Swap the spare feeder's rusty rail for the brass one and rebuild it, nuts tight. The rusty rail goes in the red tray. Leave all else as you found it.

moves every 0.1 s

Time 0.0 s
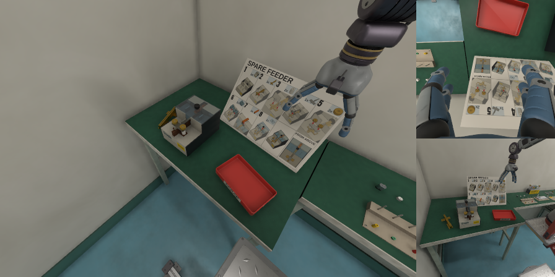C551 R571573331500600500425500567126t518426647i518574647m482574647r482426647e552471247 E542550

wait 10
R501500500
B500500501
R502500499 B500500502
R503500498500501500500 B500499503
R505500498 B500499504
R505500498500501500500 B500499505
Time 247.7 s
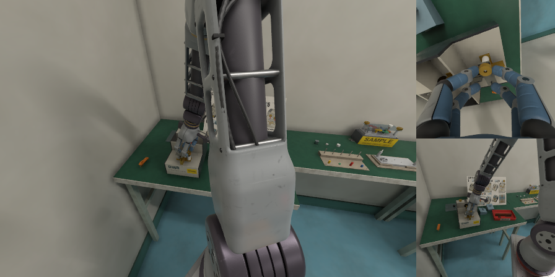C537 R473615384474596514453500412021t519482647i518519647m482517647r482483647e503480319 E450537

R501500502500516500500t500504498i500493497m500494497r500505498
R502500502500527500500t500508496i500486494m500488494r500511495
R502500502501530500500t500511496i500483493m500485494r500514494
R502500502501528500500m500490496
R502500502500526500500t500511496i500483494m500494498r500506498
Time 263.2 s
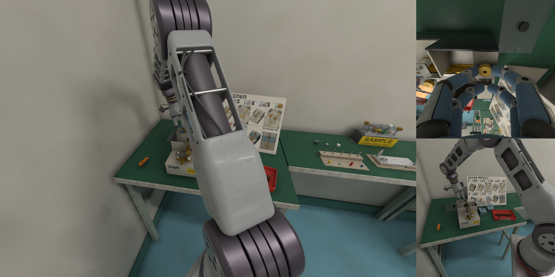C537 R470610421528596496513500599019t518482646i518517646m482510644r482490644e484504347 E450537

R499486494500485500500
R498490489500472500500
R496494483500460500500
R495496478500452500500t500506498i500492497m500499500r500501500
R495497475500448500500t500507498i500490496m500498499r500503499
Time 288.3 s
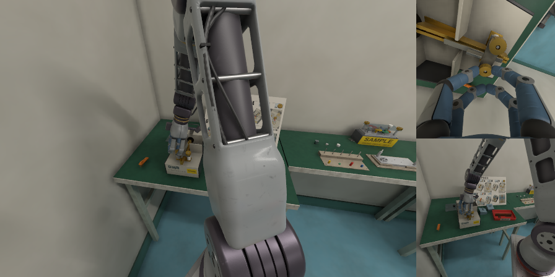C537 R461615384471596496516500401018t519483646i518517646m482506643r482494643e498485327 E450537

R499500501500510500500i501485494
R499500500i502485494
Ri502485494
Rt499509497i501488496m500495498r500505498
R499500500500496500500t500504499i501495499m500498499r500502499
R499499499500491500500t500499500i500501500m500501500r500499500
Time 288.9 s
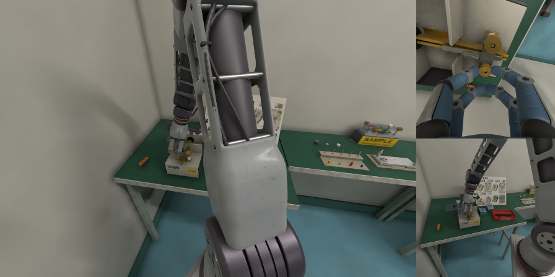C537 R461615384471596498508500400019t518482647i518517646m482506643r482494643e498484326 E450537

R499497498500478500500
R500495496500465500500t500499500m500501500r500499500
R502496496500453500500i500501500m500501500r500499500
R503498495500444500500t500498500i500502500m500503500r500497500
R505500496500439500500t500497500i500503500m500508501r500492501
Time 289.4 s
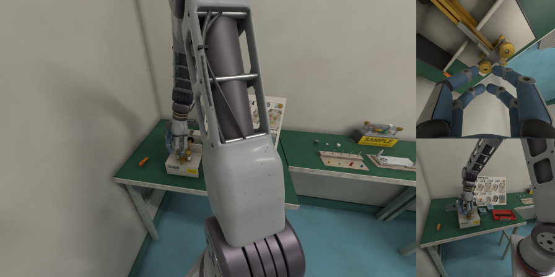C537 R461614381478596481567500426023t519481647i518519646m482508643r482492643e496487330 E450537

R505500497500438500500t500498500i500502500m500510502r500490502
R506500498500438500500m500509503r500491503
R506500499500439500500m500507502r500493502
R506500501500439500500
R506500502500439500500m500502501
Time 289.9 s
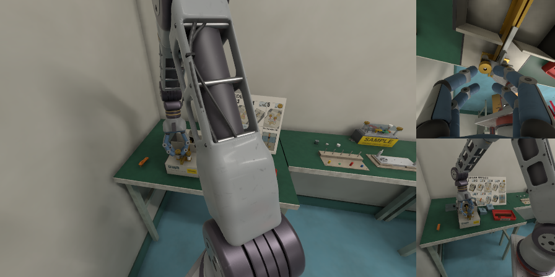C537 R465614380507596473597501526027t519479647i518521646m482520646r482480646e489491333 E450537

R505500503500438499500
R505500504500438499500
R503500505500439500500
R503499506500439500500
R500500506500438500500
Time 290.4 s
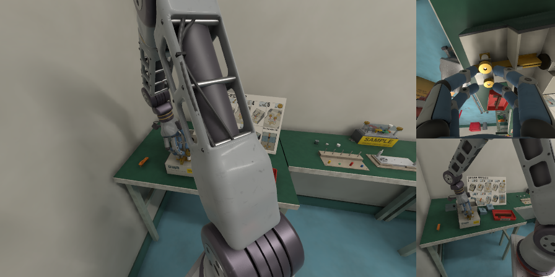C537 R468614383528596494522500598027t519479647i518521646m482521647r482479646e485489328 E450537

R499500506500438500500
R498500505500439500500
R498500505501439500500
R496500505501440500500
R495500504500441500500
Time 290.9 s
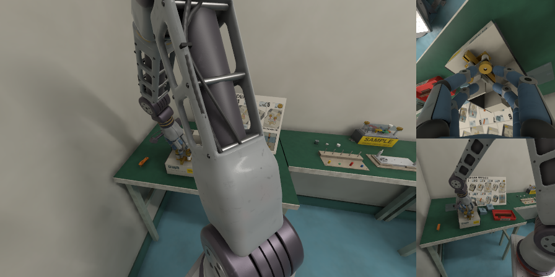C537 R467614387518596523424499565027t519479647i518521646m482521647r482479646e488483319 E450537

R495500502500448500500
R497500501500456500500
R496499501500461500500
R497500500500465500500
R497500499500468500500
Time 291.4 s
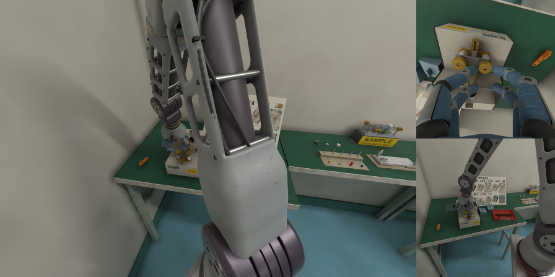C537 R464614388497596529400500492027t519479647i518521646m482521647r482479646e493481316 E450537

R497500499500470500500
R497500500500471500500
R497500499500471500500
R498500498500470500500
R497500498500470500500
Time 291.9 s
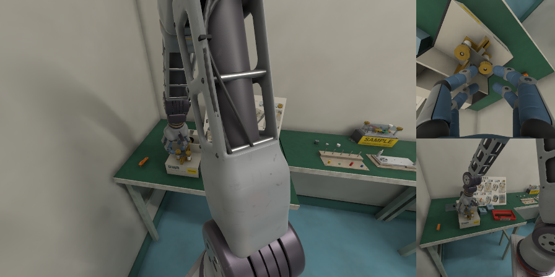C537 R462614387483596524418500443026t519479647i518521646m482521647r482479646e496480317 E450537

R498500498500470500500
R497501498500469500500
R498503497500466500500
R498506497500467500500
R499504498500479501500
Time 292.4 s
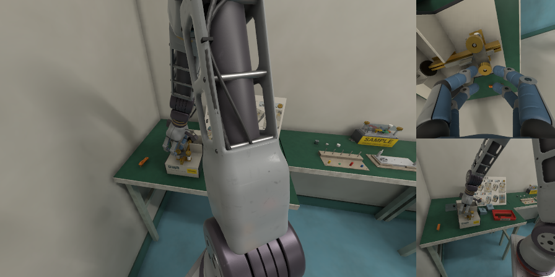C537 R461615386473596512460500408026t519479647i518521646m482521647r482479646e498482321 E450537

R500502500500492500500
hold
hold
R500500500500501500500t500502500i500499500m500498500r500501500
R500500500500502500500t500505500i500496500m500495500r500504500
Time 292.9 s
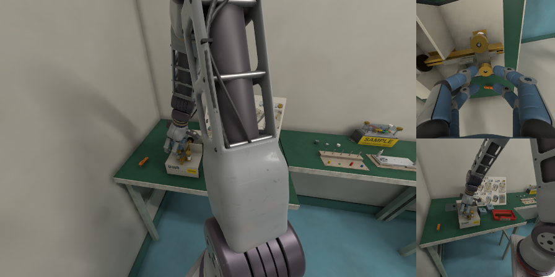C537 R461615386472596510466500406026t519479647i518521646m482521647r482479646e498483322 E450537

R500500500500503500500m500495500
R500500500500506500500t500504500i500496500m500496500r500504500
R501500501500516500500t500502499i500498499m500497499r500501500
R501500502500527500500t500507497i500492497m500492497r500507498
R502500503500531500500t500511495i500486494m500487494r500512495
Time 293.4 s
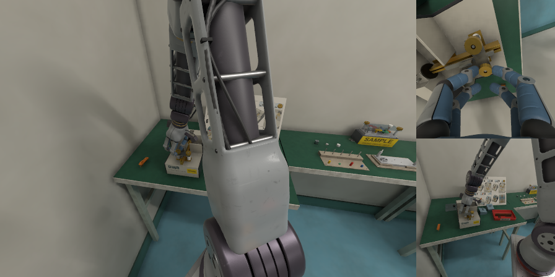C537 R461615386475596516446500416020t519482647i518518646m482514646r482484646e497482321 E450537

R502500502500530500500t500513495i500484494m500487494r500513494
R502500502500529500500t500511496i500486495m500493497r500507497
R502499502500529500500
R502499502500528500500t500512496i500485495m500496499r500504499
R503500501500528500500t500510497i500488496m500498500r500502500
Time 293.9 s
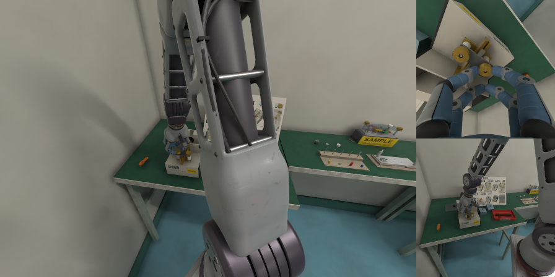C537 R462615388486596526412500453018t519483646i518518646m482505642r482492642e495481318 E450537

R503500501500529500500
R503500501500529500500i500487495r500503499
R503500501500529500500t500510496m500497499
R503500500500533500500
R504500500500537500500
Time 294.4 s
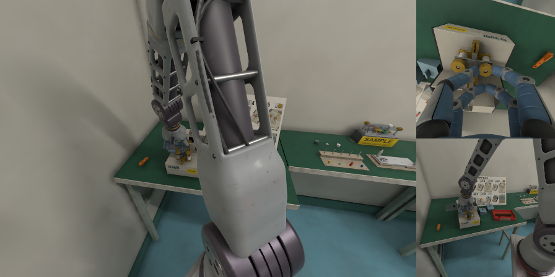C537 R464615388500596529400500503018t518483647i518518646m482505643r482492643e492482318 E450537

R504500499500540500500
R504500498500548500500
R505500497500557500500
R504500496500562500500
R504500495500563500500
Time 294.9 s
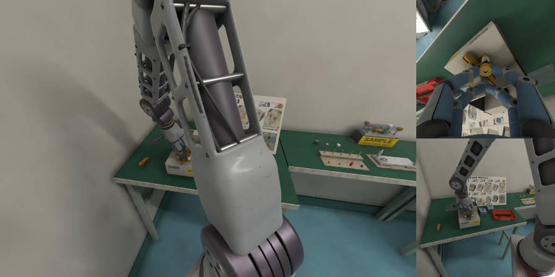C537 R467615386523596518439499579018t518483647i518518646m482505643r482492643e486485322 E450537

R502500495500563500500
R501500494500563500500t500511495i499486495m500496498r500504498
R499500494500563500500
R498500494500563500500i499486495
R497500495500563500500t500512496i499485495m500495498r500505498
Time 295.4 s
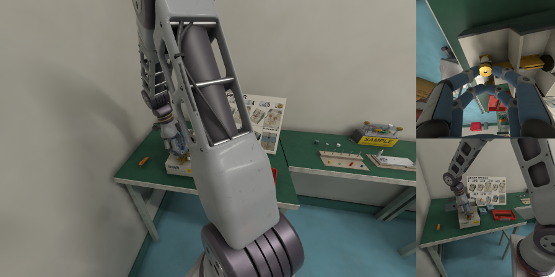C537 R468616382526596488544500590018t518483646i518518646m482505643r482492643e484490330 E450537

R496499496500563500500i499484495
R495500497500563501500i499485495
R494500498500563501500t501512495i499485495
R495500498500562500500t501511495i499487495m500497498r500503498
R494501499500563500500t501510496i499488496m500498499r500502499
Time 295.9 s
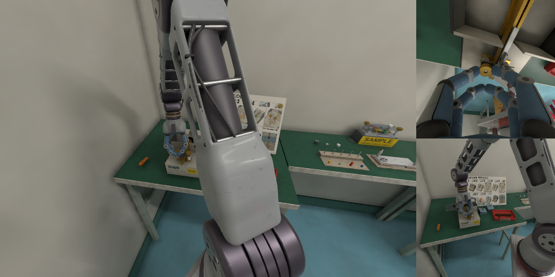C537 R464615380500596472600500501018t519484646i518518646m482505643r482492643e490491334 E450537

R494500501500563501500t500509497i499488496m500499500
R495500502500563501500t500510496i499486495m500497499r500503499
R496500504500562501500i499485494m500496498r500504498
R496500504500561500500i499486495m500497498r500504499
R497500504500554500500i499486495r500503499
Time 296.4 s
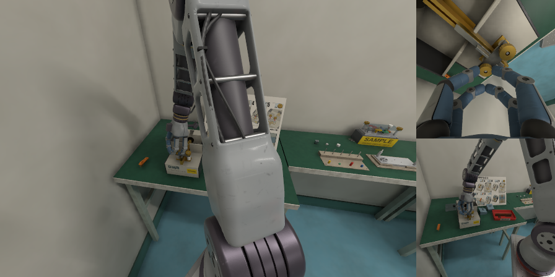C537 R461615383474596487546501411018t519484646i518518646m482505643r482492643e497487329 E450537

R498500504500543500500
R499500502500525500500
Rt500511496i499485495m500496499r500504499
R500500500500501500500
hold
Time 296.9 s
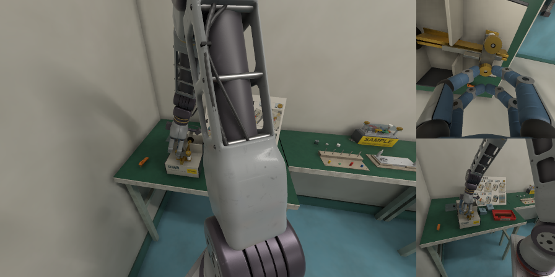C537 R461615384471596498506500400018t519483646i518518646m482505643r482492643e498484326 E450537

Rt500509497i499488496m500497498r500503498
R499500499500496500500t500503499i500495499m500499499r500501499
R499499499500491500500t500499500i500501500m500501500r500499500
R500497498500479500500
R501496497500466500500i500501500m500501500r500499500
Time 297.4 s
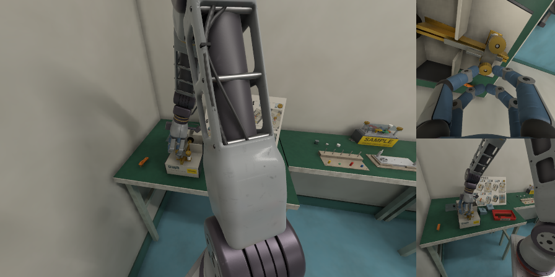C537 R461615383472596493527500404022t519481647i518520647m482506643r482491643e498485327 E450537

R502496496500452500500t500500499m500501500r500499500
R503497495500443500500t500498499i500502499m500503500r500497500
R504499495500439500500t500496500i500503500m500505501r500495501
R505500497500439500500t500497500m500510502r500492502
R506500498500439500500i500501500m500510502r500492502
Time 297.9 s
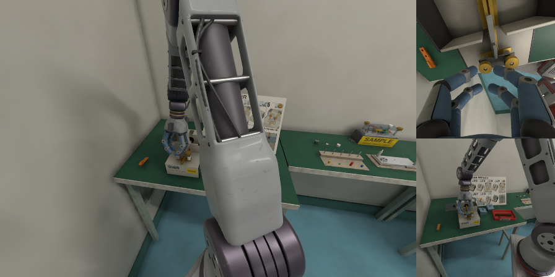C537 R463614380491596473596501472027t519478646i518522647m482514644r482485645e494489332 E450537

R506500499500438500500m500509502r500493502
R506500501500438500500m500506502
R506500502500438499500r500497501
R505500503500439500500
R504500504500439500500
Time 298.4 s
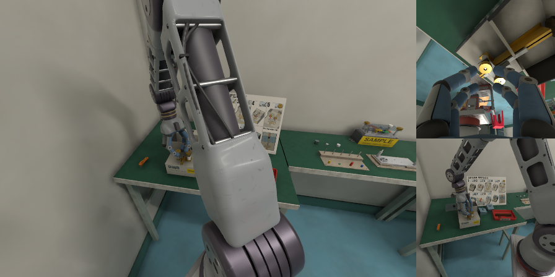C537 R467614381520596480569500572027t519478646i518522646m482521646r482479646e487491332 E450537

R504500506500439500500
R503499506500438499500
R501500506500438500500
R499500505500438500500
R498500505501439500500
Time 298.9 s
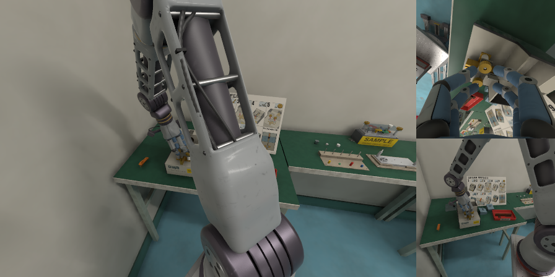C537 R468614385527596510467500594027t519478646i518522646m482521647r482479646e485487324 E450537

R497500505501439500500
R496500505500439500500
R495500504500441500500
R496499502500449500500
R496499501500457500500
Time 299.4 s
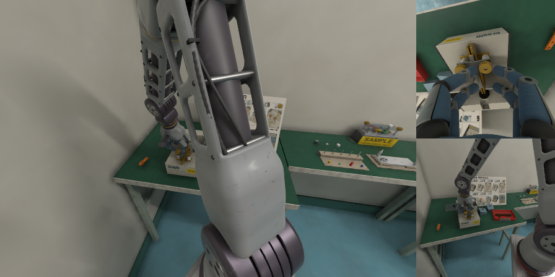C537 R465614388507596529403500524027t519478646i518522646m482521647r482479646e491482317 E450537

R496500501500462500500
R497500500500465500500
R497500499500468500500
R497500499500470500500
R497500499500471500500
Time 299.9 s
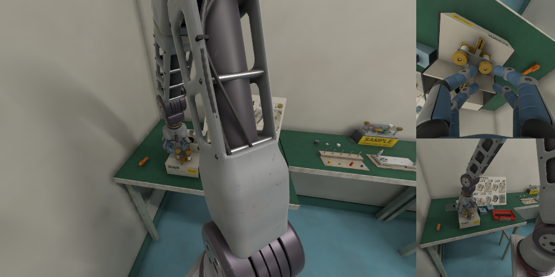C537 R463614388490596528406500466027t519478646i518522646m482521647r482479646e495480316 E450537

R497500499500471500500
R497503499500470500500
R497506499500470500500
R498505499500477500500
Rt499499501
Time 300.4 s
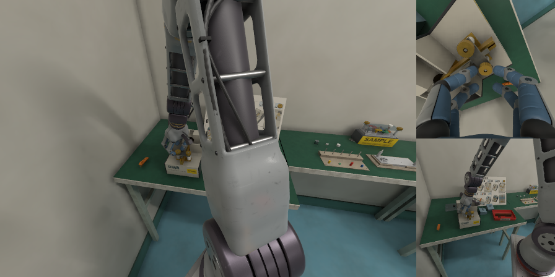C537 R461615387479596521430500429027t519479646i518522646m482521647r482479646e497481319 E450537

hold
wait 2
R501501500t500503500i500497500m500496500r500503500
R501501499500502501500t500505500i500496500m500495500r500504500
R501500500500504501500t500505500m500495500r500504500
R501499500500506500500t501500500i500496500r500504500
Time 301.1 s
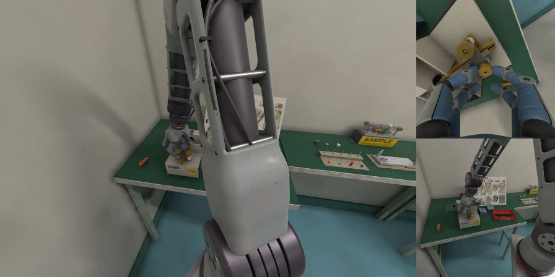C537 R462615387479595521429500430022t518482647i518519646m482517647r482482646e497481319 E450537

R501500501500514500500t500503499i500497499m500497499r500503499
R502500501500523500500t500507497i500490497m500492497r500508497
R502500501500527500500t500509497i500488496m500490496r500509496
R503500501500528500500t501505499i500493498m500496499r500503499
R503500501500528500500
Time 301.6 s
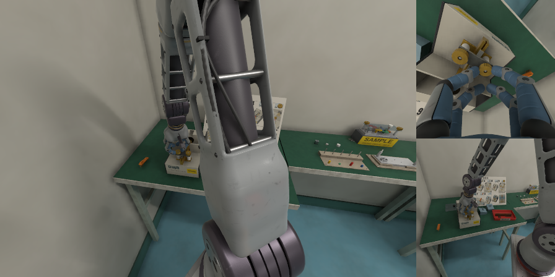C537 R463615388488595527408500460019t518483647i518518646m482508643r482491643e495481318 E450537

R503500501500528500500t500504498m500502501
R503500501500529500500
R503500500500532500500
R504500500500536500500t500505498i500492497m500500499
R504500499500539500500t500504499i500493498
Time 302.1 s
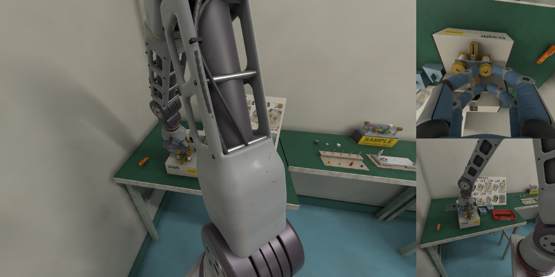C537 R465615388503595530401499513019t518483646i518518646m482510644r482489644e491482318 E450537

R505500498500547500500
R505500498500554500500t500505498i500491497m500499500r500501499
R505500496500558500500t500506498i500489496m500497500r500503499
R504500495500559500500t500508497i500488495m500496498r500504498
R503500495499559500500t500509497i500486495m500495498r500505498
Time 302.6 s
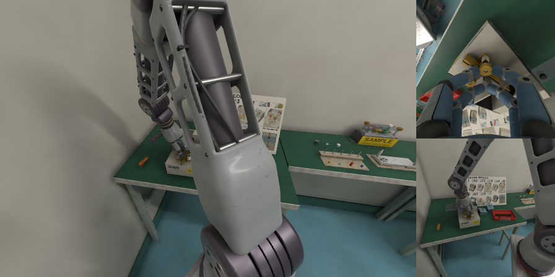C537 R468615386523596518443499582019t518483646i518518646m482508643r482491643e486486322 E450537

R502500495499559500500t501510497i500485494m500495498r500505498
R500500494500559500500t501510496i500484494m500495498r500505498
R499500494500559500500i500485494
R498500495500559500500
R497500495500559500500
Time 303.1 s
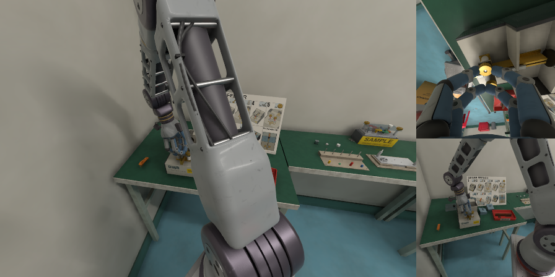C537 R468615382526596488542500591018t519483646i518517646m482506642r482493642e485491331 E450537

R496499496500559500500
R496500497500558500500
R495500498500558500500t500510496i500487495m500497499r500503499
R495500498500559500500t500511496i501487495m500496498r500505498
R494500500500559501500
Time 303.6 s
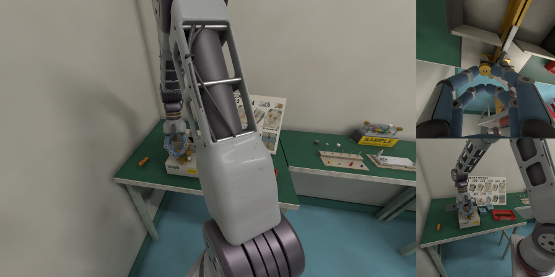C537 R464615380500596471600500500018t518483646i518517645m482506643r482493643e491491334 E450537

R494500501500559501500
R495500503500559500500i501486495
R496500504500557500500
R497500504500551500500
R497500503500542500500
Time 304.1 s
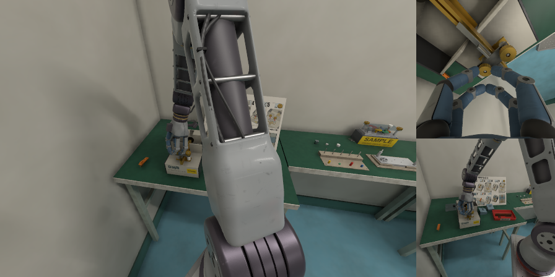C537 R461615382475596484554500416018t518483647i518517645m482506642r482493643e497487330 E450537

R498500502500532500500
R499500502500523500500
R500500501500515500500
R500500501500509500500
R499500500500505500500
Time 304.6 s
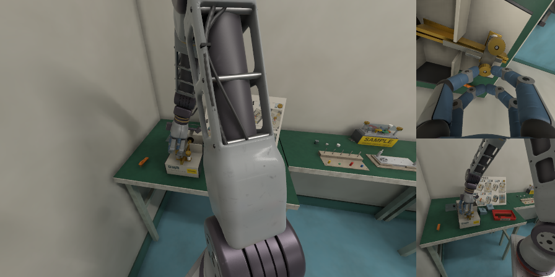C537 R461615383471596494519500402018t518482647i518517645m482506642r482493643e498485327 E450537

R499500500
hold
hold
R499500500500502500500
R499500501500505500500t500512495i501487496
R500500501500507500500
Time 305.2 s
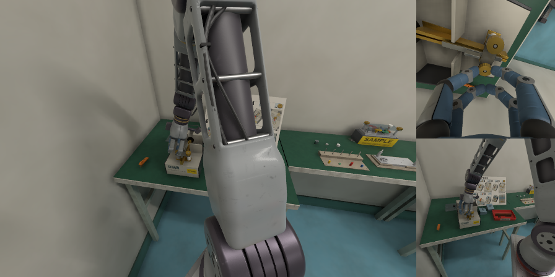C537 R460615384471596496514500401018t518483647i518517645m482506642r482493643e498485327 E450537

R500500501500507500500
R500500500500505500500
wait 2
Rt500509497i501490497m500497499r500503499
Rt500503499i500496499m500499500r500501500
Rt500499500i500501500m500501500r500499500
hold
R500499500i500501500m500501500r500499500
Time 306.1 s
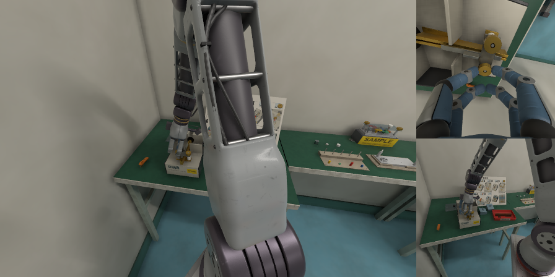C537 R460615384471596498507500400021t518481647i518518646m482507643r482492643e498484326 E450537

R500498500t500499500i500501500m500501500r500499500
R500492500t500497500i500503500m500503500r500497500
R501486500500499499500t501495499i500505500m500509501r500491501
R506479502500492500500m500512503r500489503
R513478505500483501500t501499500m500511503r500490503
